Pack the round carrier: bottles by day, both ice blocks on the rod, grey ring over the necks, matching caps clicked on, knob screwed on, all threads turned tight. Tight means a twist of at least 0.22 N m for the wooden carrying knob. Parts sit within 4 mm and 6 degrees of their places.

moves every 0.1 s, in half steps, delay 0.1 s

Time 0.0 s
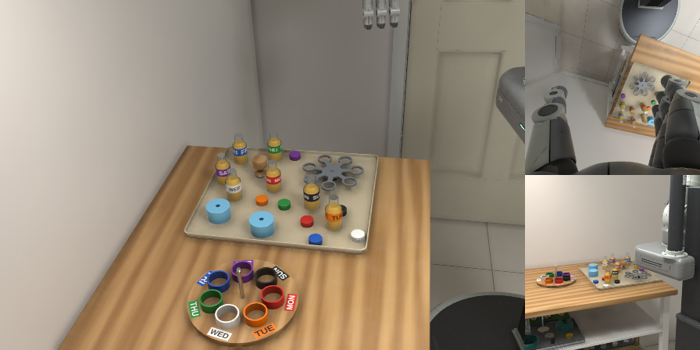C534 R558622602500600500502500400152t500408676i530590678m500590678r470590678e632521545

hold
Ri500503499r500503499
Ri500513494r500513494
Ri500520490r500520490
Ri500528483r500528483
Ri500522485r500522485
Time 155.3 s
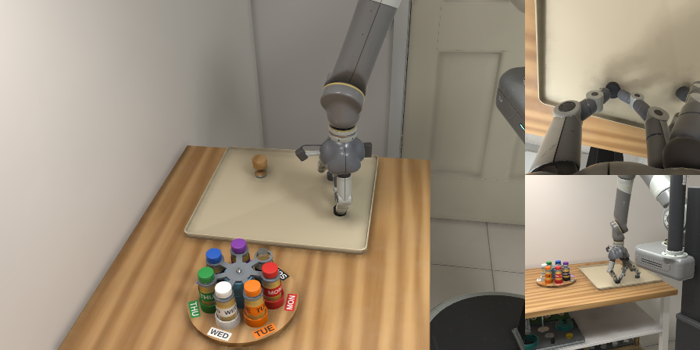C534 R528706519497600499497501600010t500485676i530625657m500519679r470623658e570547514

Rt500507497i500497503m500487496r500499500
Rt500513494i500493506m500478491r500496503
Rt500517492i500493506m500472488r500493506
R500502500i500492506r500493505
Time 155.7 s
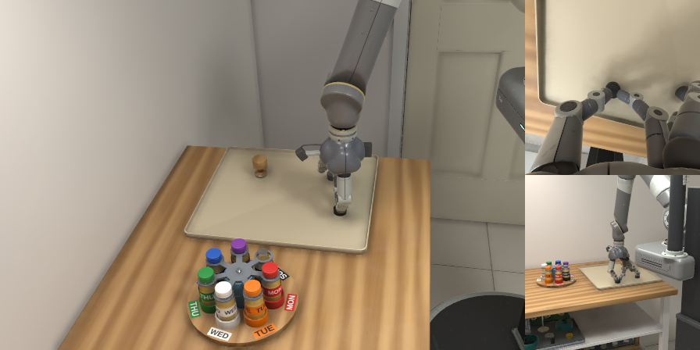C534 R528706519497600499497501600007t500487676i530622659m500518678r470619662e570547514

R500500500i500492506r500495504
R500498500i500492506m500473487r500495503
R500494500i500492505r500494504
R499484498i500492505
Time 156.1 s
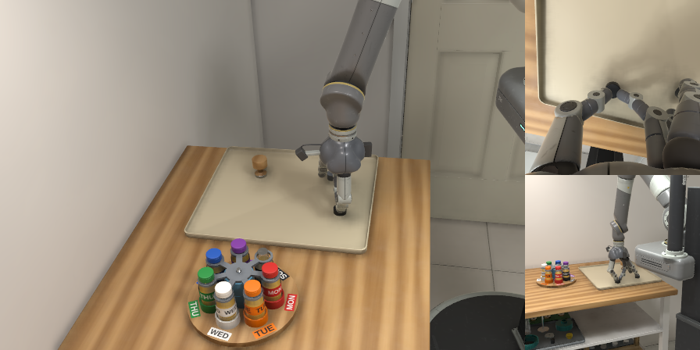C534 R528706519497600499498501600007t500487676i530613667m500518679r470611668e571547514

R495474494500498500500i500493504r500494503
R478464473500496500500i500492504
R462458452500492500500r500496502
R452456434500490500500i500494503r500494503
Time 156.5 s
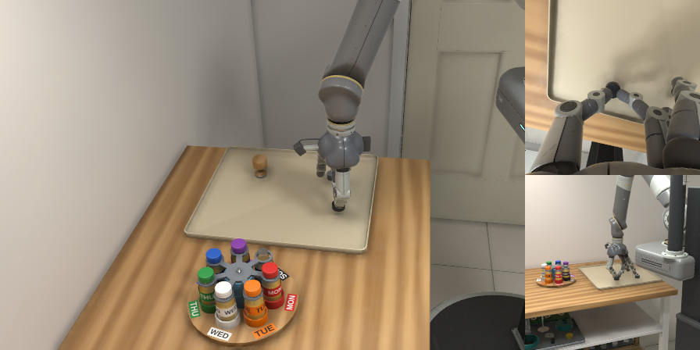C534 R526701516497600499496501600007t500487676i530603672m500518679r470603672e574544511

R445458429500490500500i500494503r500494503
R443460425500490500500
R443460425500490500500r500496501
R443460425500490500500
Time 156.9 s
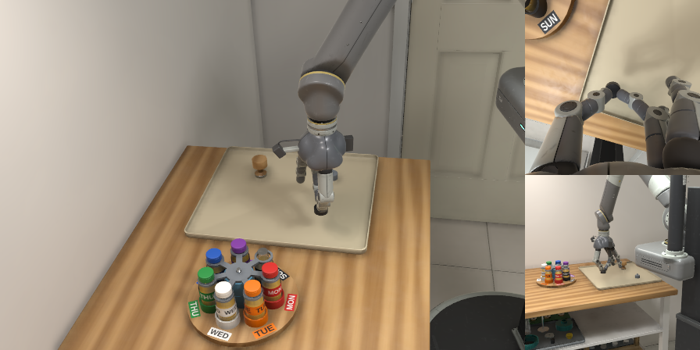C534 R514691501497600498488501599007t500487676i530596676m500518679r470598675e576543502

R441460426500490500500
R441462426500490500500
R443464425500490500500
R442466423498488501500e482524480
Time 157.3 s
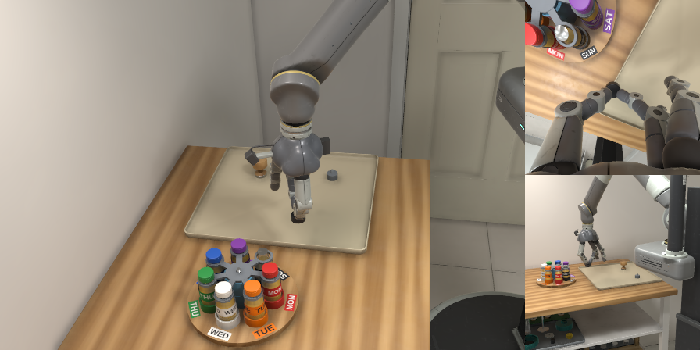C534 R501682485497600499481501598007t500487676i530595676m500518679r470595676e575546495

R442474423498488501500e477532480
R445488429500490500500e473542475
R452502436500492500500e472546473
R467516458
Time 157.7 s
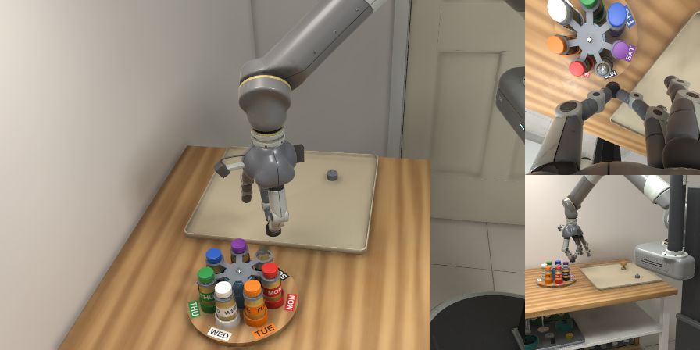C534 R489677468498600498473501596007t500487676i530595676m500518679r470595676e570554489

R485522483499498503500
R496516497
hold
R500500500498500501500
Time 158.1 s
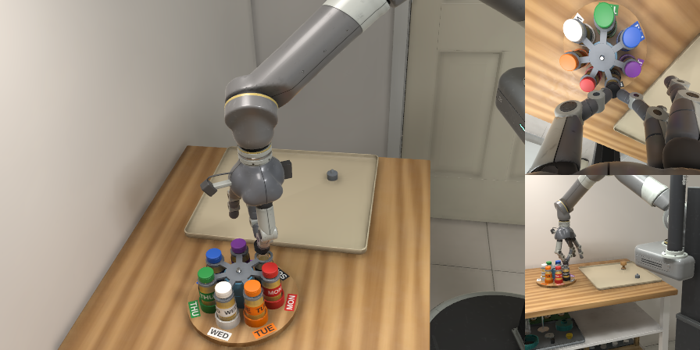C534 R484680462498600498471501596007t500487676i530595676m500518679r470595676e567560486

hold
hold
R501506502
R501512502
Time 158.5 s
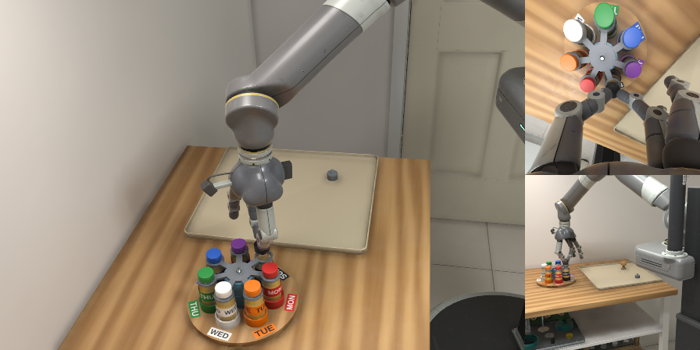C534 R484680462497600498470501596007t500487676i530595676m500518679r470595676e567560486

R500516500
R500516500
R500516500
R500516500
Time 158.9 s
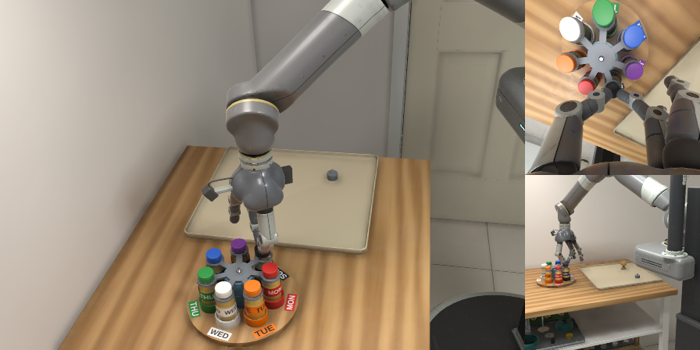C534 R484684462497600498470501596007t500487676i530595676m500518679r470595676e566561486

R500516500
R502520499
R503522501
hold
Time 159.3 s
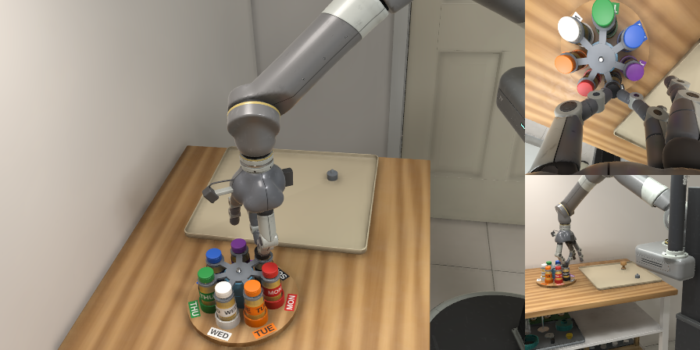C534 R484685462497600497471501596007t500487676i530595676m500518678r470595676e566562486

R500520500
hold
R500518500m500473488
R500510500t500506496i500507496m500484493r500508497
R501502502t500486499i500517491m500506498r500516491
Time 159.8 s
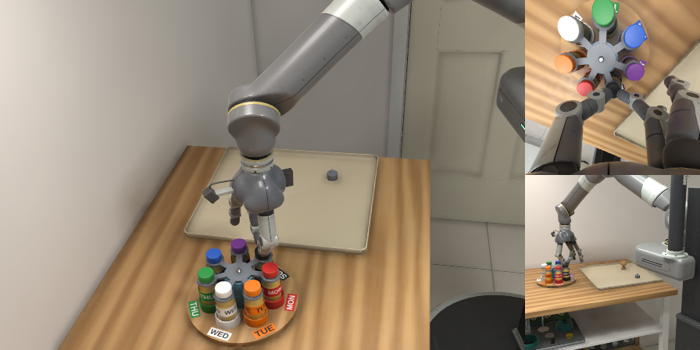C534 R484685462497600497471502596007t500487676i530595676m500518678r470595676e566562486

R500496500t500474500i500522487m500521500r500522487
R500490500t500473501i500519487m500526501
R501478502t500478500i500512490m500519501r500513490
R500472509t500489500i500509492m500508500r500509493
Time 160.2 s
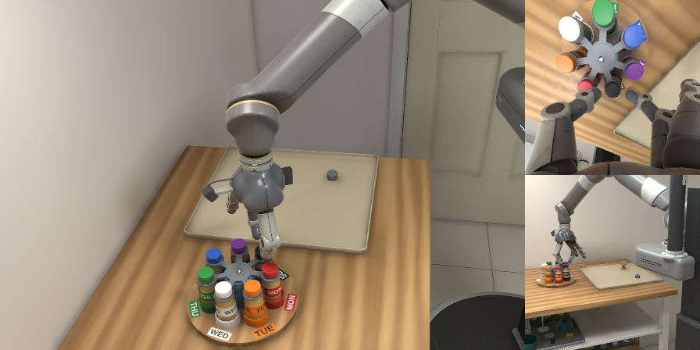C534 R484683462497600498471501596048t500465676i530617663m500537678r470617663e566561486

R499470536501506502500i500506495
R499474569501510502500
R497486592499514503500
R495500602500516504500
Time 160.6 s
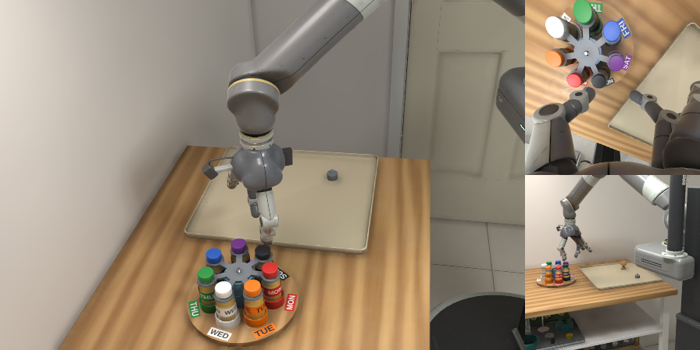C534 R484677473496600498476501597060t500458676i530625657m500541678r470625657e568556489

R496510604502516504500
R497516603502516504500
R496516601502516504500
R497516603502516504500
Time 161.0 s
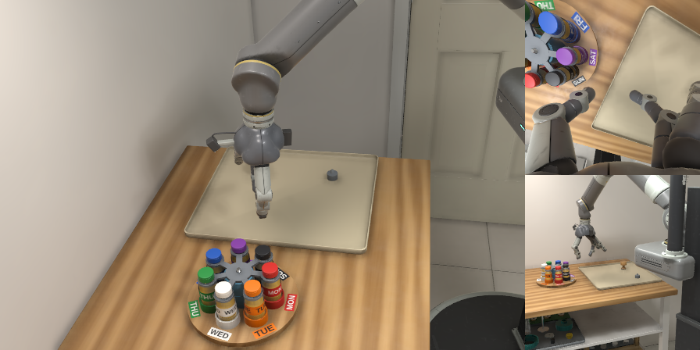C534 R483680496492600499488500599060t500458676i530625657m500541678r470625657e568553498

R497516603503516505500
R497518603503516505500
R497516603502516504500
R497516603502516504500
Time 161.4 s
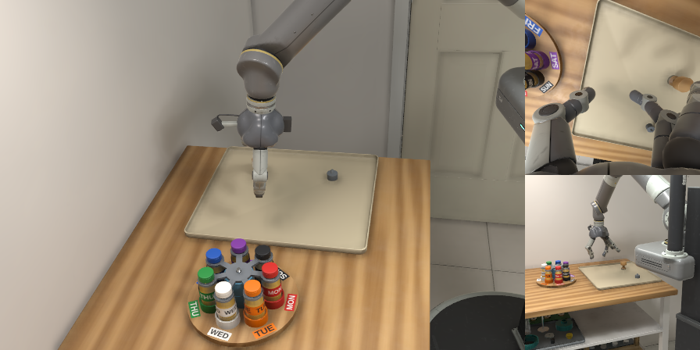C534 R482684518489599502500498600060t500458676i530625657m500541678r470625657e566553506

R496516604503516505500
R496518601503516505500
R496518601503516505500
R496520599502516504500e488516550
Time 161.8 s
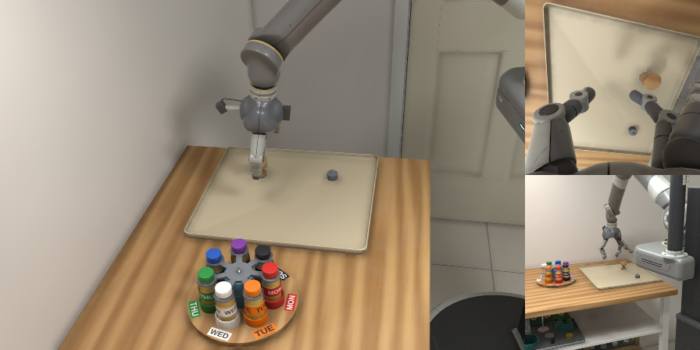C534 R482687541486599505513497599060t500458676i530625657m500541678r470624657e564555516

R498522594502514504500
R499526582502512504500
R498524556504508503500
R498522529503506501500
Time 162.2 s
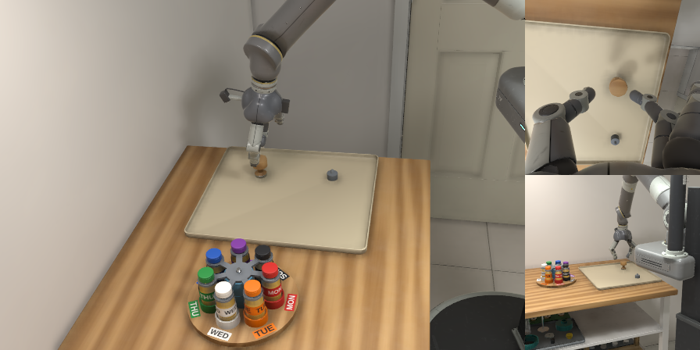C534 R481693561485599507523496597060t500458676i530625657m500541678r470625657e561559526

R498512510
R501504502501500502500
hold
hold
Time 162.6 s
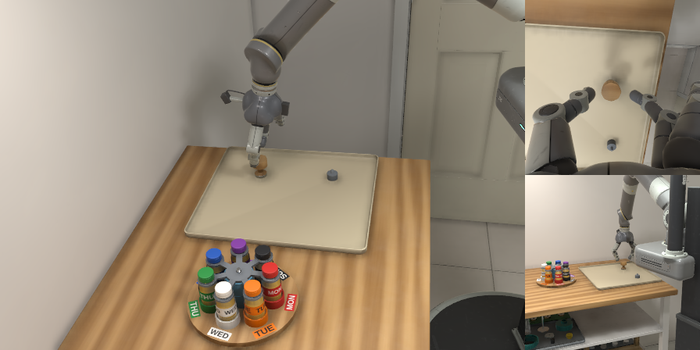C534 R481695563484598508524496597060t500458676i530625657m500541678r470625657e559562527

R500508500t500504500m500496500
R503516501t500505500m500495500
R503522501t500505500
R502524499t500505500m500495500
